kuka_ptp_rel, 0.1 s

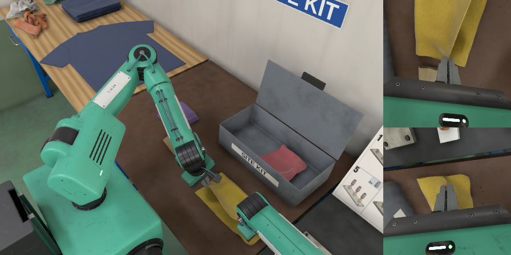R joints 118 55 -125 139 -105 67 -4, 441 -226 52, 28 3 -96, -96 3 -28, 2. L joints 107 19 -109 128 77 -73 21, 431 14 52, 30 -5 -95, -95 0 -30, 2. Torso joints 510. Base. Camera -7 -480 1012, 43 55 -71, 78 -63 -2

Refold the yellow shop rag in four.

R: PTP_REL {A1 -2.33, A2 0.35, A3 1.17, A4 0.68, A5 -1.98, A6 0.92, A7 0.98}
R: GRIP(0.0)
L: PTP_REL {A1 -0.69, A2 -0.19, A3 -0.66, A4 0.61, A5 -1.32, A6 0.06, A7 1.11}
L: GRIP(0.0)
